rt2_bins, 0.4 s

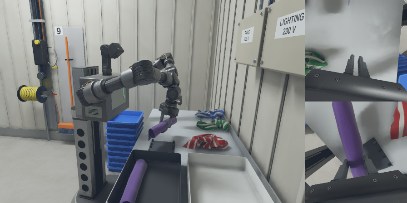R 475 -78 128, -25 7 -97, 92 -28 -26, 44. L 476 204 127, 0 0 -100, -96 29 0, 13. Base. Camera 716 -1176 558, -27 93 -25, 96 28 1

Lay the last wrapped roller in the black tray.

0 128 128 128 128 128 128 166 128 128 128 128 128 128 226 128 128 131
